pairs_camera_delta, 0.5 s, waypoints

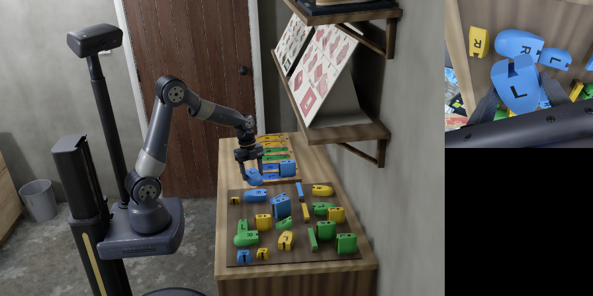R 124 110 1662, 18 95 26, 92 -25 29, 64. Base. Camera 1005, -10 -89 -45

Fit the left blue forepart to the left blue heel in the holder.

position x=+26 y=-25 z=+42 rotation rx=+2.8 ry=+29.2 rz=+14.9 grip=-10 | base forward=+0 left=+0 turn_left=+0.0
